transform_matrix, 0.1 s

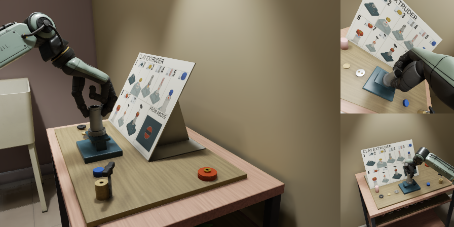R 439 405 146, 0 0 -100, 96 28 0, 28, tips 19 31 148, 32 78 150, 8 79 150, -13 51 68. Camera 544 -419 376, 14 95 -29, 99 -15 -1
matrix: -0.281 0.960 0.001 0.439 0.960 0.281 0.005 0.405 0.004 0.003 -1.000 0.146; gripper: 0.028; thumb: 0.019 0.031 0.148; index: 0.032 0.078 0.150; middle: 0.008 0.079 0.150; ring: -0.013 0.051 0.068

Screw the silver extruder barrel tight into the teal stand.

matrix: 0.038 0.999 -0.003 0.438 0.999 -0.038 -0.004 0.405 -0.004 -0.003 -1.000 0.146; gripper: 0.014; thumb: 0.022 0.042 0.146; index: 0.030 0.071 0.149; middle: 0.008 0.075 0.148; ring: -0.013 0.050 0.069
